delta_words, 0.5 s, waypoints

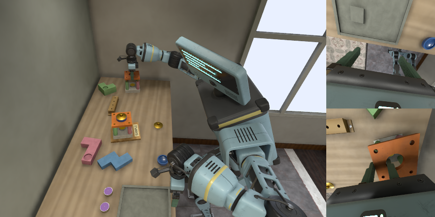R -174 769 1260, 0 100 -1, -15 1 99, 33. L 95 747 401, 0 100 0, 5 0 100, 110. Base. Camera 1717, 4 64 77, 100 -7 0

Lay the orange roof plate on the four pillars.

R down 12 near 1 tipaway 1 close 12 L right 0
